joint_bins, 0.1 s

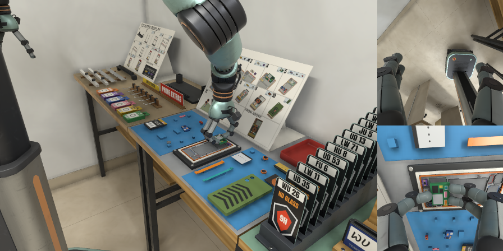R joints -27 44 88 45 -61 -133, 257 -489 815, 0 0 -100, -65 76 1, 26, tips 0 -22 130, 12 21 130, -12 21 131. L joints 14 20 102 21 -115 95, 469 332 1028, 0 0 -100, 0 -100 0, 126, tips 0 75 145, 12 -74 147, -12 -74 147. Torso joints 890. Base. Camera -541 -486 1283, 88 11 -46, 12 -99 0

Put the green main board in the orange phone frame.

128 128 127 128 128 127 21 128 128 128 128 128 128 128 128 128 128 128 128 128 128 128 255 128 128 128 128 128 128 128 128 128 128 128 128 128
